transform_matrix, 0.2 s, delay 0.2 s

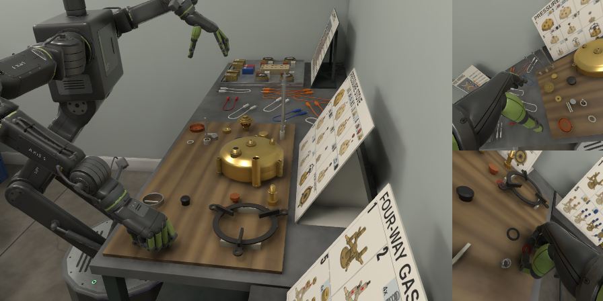R 303 -619 5, 0 0 -100, 98 -20 0, 11, tips 17 28 106, 18 64 107, 6 44 73, -10 40 65, -22 39 59. L 426 3 289, 0 0 -100, -100 0 0, 96, tips 15 12 123, 21 -106 124, 4 -106 125, -13 -107 122, -28 -104 102. Base. Camera 492 -1297 601, -2 89 -46, 100 -1 -5
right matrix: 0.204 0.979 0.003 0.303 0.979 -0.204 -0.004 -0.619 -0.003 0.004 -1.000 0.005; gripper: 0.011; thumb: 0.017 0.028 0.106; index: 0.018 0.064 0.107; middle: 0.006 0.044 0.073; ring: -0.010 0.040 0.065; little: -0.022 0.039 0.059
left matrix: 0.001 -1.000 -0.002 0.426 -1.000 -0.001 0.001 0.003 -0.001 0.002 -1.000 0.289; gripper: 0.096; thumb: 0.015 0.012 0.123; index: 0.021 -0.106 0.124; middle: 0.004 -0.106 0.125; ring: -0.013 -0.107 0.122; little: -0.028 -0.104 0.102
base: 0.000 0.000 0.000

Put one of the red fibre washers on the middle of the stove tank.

right matrix: 0.204 0.979 0.003 0.303 0.979 -0.204 -0.004 -0.619 -0.004 0.003 -1.000 0.010; gripper: 0.000; thumb: 0.018 0.031 0.105; index: 0.019 0.059 0.106; middle: 0.006 0.044 0.069; ring: -0.010 0.040 0.061; little: -0.020 0.039 0.056
left matrix: 0.001 -1.000 -0.003 0.426 -1.000 -0.001 0.001 0.002 -0.001 0.003 -1.000 0.289
